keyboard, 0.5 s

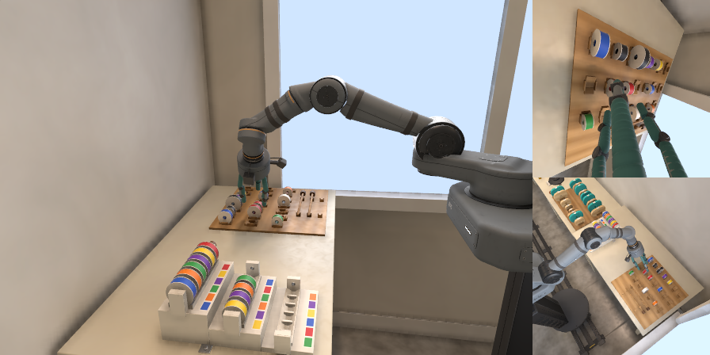R -52 465 1167, -2 86 51, -73 -36 58, 66. Base. Camera 556, -1 32 95, 100 3 0

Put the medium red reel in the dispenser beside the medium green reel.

> a1 f31 w19
